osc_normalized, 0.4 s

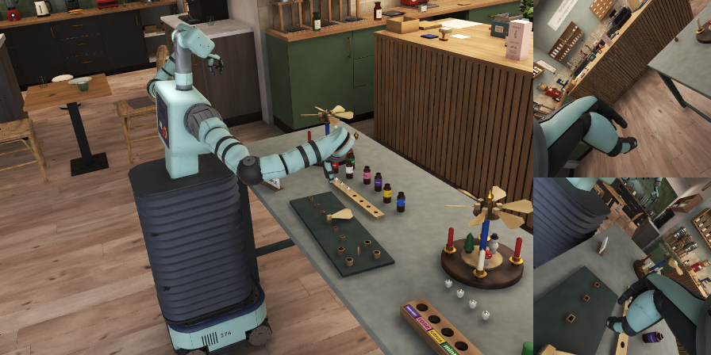R 397 -481 149, 1 1 -100, 18 98 1, 15, tips 12 20 104, 13 59 105, 5 36 62. L 318 545 314, 1 0 -100, -100 -9 -1, 10, tips 13 -23 104, 13 -56 105, 5 -36 63. Base. Camera -278 -1816 928, 29 84 -45, 93 -36 -10

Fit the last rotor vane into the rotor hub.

[-0.179, -0.301, -0.334, -0.004, 0.001, 0.114, 0.63, 0.000, 0.000, 0.000, 0.000, 0.000, 0.000, 0.000, 0.000, 0.000, 0.000, -0.002, 0.001, 0.000, 0.000, 0.000, 0.75, 0.000, 0.000, 0.000, 0.000, 0.000, 0.000, 0.000, 0.000, 0.000, 0.000, 0.000, 0.000]
